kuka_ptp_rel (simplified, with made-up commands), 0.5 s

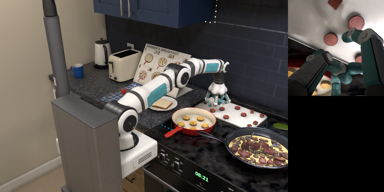R joints -1 72 32 4 73 115, 820 30 55, 3 6 -100, -42 -90 -7, 39, tips 0 28 100, 29 -9 147, 16 22 108, -16 22 108, -29 -9 146. Torso joints 751. Base. Camera -538 -758 872, 62 64 -44, 71 -70 -2

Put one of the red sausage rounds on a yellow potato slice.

PTP_REL {A1 -0.30, A2 0.12, A3 4.42, A4 0.10, A5 -4.55, A6 -0.01}
GRIP(39.3)
